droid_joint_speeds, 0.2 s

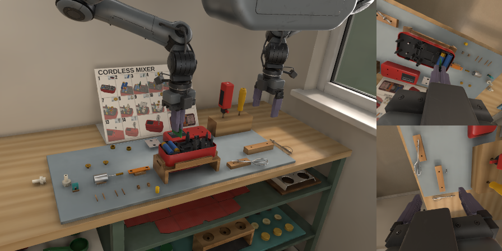R joints 64 59 -110 126 -61 -35 58, 254 -257 201, 0 0 -100, 100 5 0, 94. L joints 65 27 -114 122 -71 -38 17, 225 112 191, 0 0 -100, -24 97 0, 5. Torso joints 779. Base. Camera -599 491 642, 80 -41 -44, -42 -91 7

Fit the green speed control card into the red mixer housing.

[0.00, 0.00, 0.00, 0.00, 0.00, 0.00, 0.00, 0.00, -0.05, -0.18, -0.07, -0.27, 0.14, 0.01, -0.80, 1.00, -0.001, 0.000, 0.000, 0.00]
